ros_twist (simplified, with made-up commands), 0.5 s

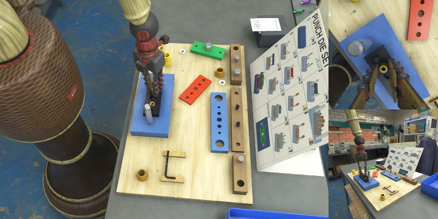R 460 108 956, 0 0 -100, 94 -33 0, 24. Base. Camera 713 -472 1774, -19 51 -84, 96 28 -5

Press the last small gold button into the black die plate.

twist: {linear: {x: -0.001, y: 0.000, z: 0.027}, angular: {x: 0.00, y: 0.00, z: 0.00}}
gripper: {position: 0.024}
cmd_vel: {linear: {x: 0.000, y: 0.000}, angular: {z: 0.000}}
